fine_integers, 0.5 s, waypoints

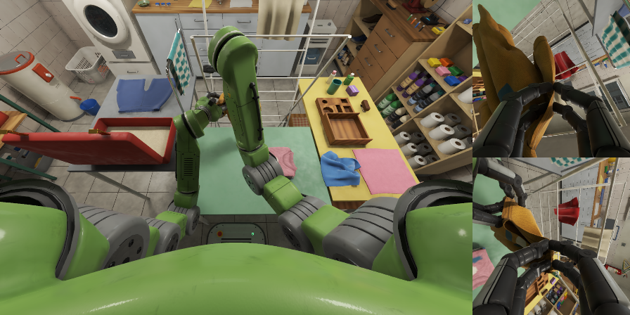R 593 -9 1257, 74 -6 -67, 67 -1 74, 0, tips 19 -7 145, 18 2 142, -18 8 144, -18 -8 145. L 603 74 1136, 87 -24 -44, 42 82 38, 0, tips 18 9 144, 18 -6 143, -18 -7 144, -18 7 144. Base. Head 0 62. Camera 98 1 1603, 47 0 -88, 0 -100 0
59270,-868,125668,17486,16785,7068,0,1870,-748,14486,1842,160,14242,-1842,754,14392,-1842,-765,14538,60311,7410,113599,7018,19025,1042,0,1848,879,14447,1842,-575,14348,-1842,-690,14373,-1842,699,14394,0,0,0,9,10828

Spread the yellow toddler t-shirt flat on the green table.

58332,-932,125201,17452,17009,7654,0,1848,1281,13228,1842,-2346,12508,-1842,-2235,12589,-1842,2457,12425,59180,9502,115514,9221,18563,2541,0,1848,-1091,13368,1842,2247,12586,-1842,2126,12620,-1842,-2129,12618,7,-9,-1,3,10825
